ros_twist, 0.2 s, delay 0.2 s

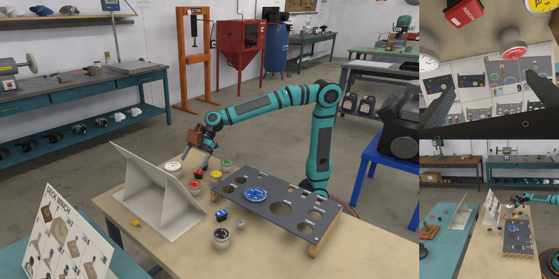R 640 -385 964, 77 5 -64, -7 100 0, 109. Base. Camera 1383 393 1603, -67 -60 -44, -66 75 -1

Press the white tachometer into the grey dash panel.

twist: {linear: {x: 0.022, y: -0.204, z: -0.052}, angular: {x: 0.03, y: 0.01, z: -0.02}}
gripper: {position: 0.109}
cmd_vel: {linear: {x: 0.000, y: 0.000}, angular: {z: 0.00}}
